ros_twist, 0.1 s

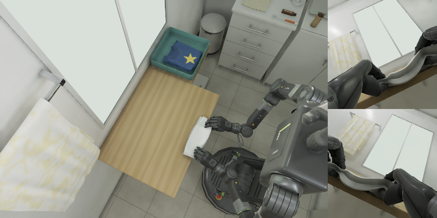R 363 -75 28, 79 32 -52, 54 2 84, 5, tips 17 43 121, 21 64 126, 4 62 125, -13 58 122, -28 58 109. L 357 75 27, 81 -26 -52, -54 -2 -84, 5, tips 15 -32 125, 21 -53 126, 2 -53 126, -13 -49 121, -27 -49 110. Base. Camera 329 426 1405, 22 -33 -92, -88 -47 -4

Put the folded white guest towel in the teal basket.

right_twist: {linear: {x: 0.026, y: -0.002, z: 0.045}, angular: {x: 0.00, y: 0.06, z: 0.00}}
right_gripper: {position: 0.000}
right_thumb: {thumb_x: 0.000, thumb_y: 0.000, thumb_z: 0.000}
right_index: {index_x: 0.000, index_y: 0.000, index_z: 0.000}
right_middle: {middle_x: 0.000, middle_y: 0.000, middle_z: 0.000}
right_ring: {ring_x: 0.000, ring_y: 0.000, ring_z: 0.000}
right_little: {little_x: 0.000, little_y: 0.000, little_z: 0.000}
left_twist: {linear: {x: 0.025, y: 0.001, z: 0.043}, angular: {x: -0.01, y: 0.09, z: 0.00}}
left_gripper: {position: 0.000}
left_thumb: {thumb_x: 0.000, thumb_y: 0.000, thumb_z: 0.000}
left_index: {index_x: 0.000, index_y: 0.000, index_z: 0.000}
left_middle: {middle_x: 0.000, middle_y: 0.000, middle_z: 0.000}
left_ring: {ring_x: 0.000, ring_y: 0.000, ring_z: 0.000}
left_little: {little_x: 0.000, little_y: 0.000, little_z: 0.000}
cmd_vel: {linear: {x: 0.000, y: 0.000}, angular: {z: 0.00}}
